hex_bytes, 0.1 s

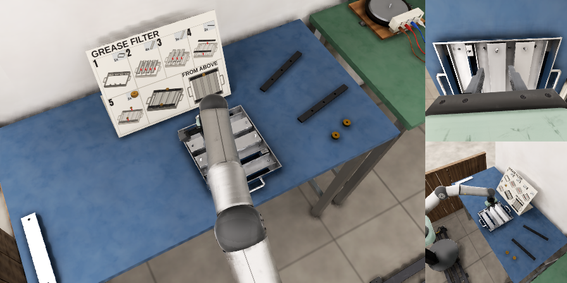R 31 1045 584, 1 100 0, -50 0 86, 47. Base. Camera 1113, 3 86 51, 100 -3 0

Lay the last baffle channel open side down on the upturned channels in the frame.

9297F07F27F97FF73791F800800800
